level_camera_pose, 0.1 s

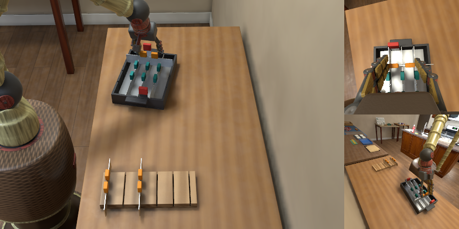R -95 1009 1333, 8 89 44, 98 0 -19, 70. Camera 1121, 0 72 70, 100 1 0
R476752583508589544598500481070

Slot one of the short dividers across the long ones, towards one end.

R476755583508590544598501481057
